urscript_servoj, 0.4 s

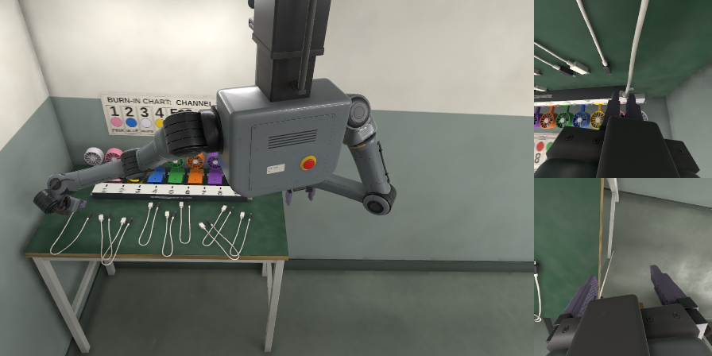R joints -25 25 -33 127 70 -96 -30, 219 -234 76, 0 0 -100, 0 -100 0, 94. L joints 44 17 91 51 35 -86 23, 463 617 67, 64 -32 -70, 57 81 15, 15. Torso joints 549. Base. Camera -795 378 1133, 71 -32 -63, -36 -93 7
servoj([-0.4310, 0.4434, -0.5678, 2.2086, 1.2276, -1.6805, -0.5267]) # right
rq_move(0) # right
servoj([0.7647, 0.2977, 1.5960, 0.8886, 0.6106, -1.5003, 0.3953]) # left
rq_move(215) # left
set_torso([0.549])
set_base([0.000, 0.000, 0.0000])

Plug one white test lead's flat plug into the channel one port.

servoj([-0.4315, 0.4420, -0.5664, 2.2087, 1.2282, -1.6805, -0.5289]) # right
servoj([0.7232, 0.1922, 1.3781, 1.0387, 0.6393, -1.5029, 0.3519]) # left
rq_move(255) # left
set_base([0.000, 0.000, -0.0004])
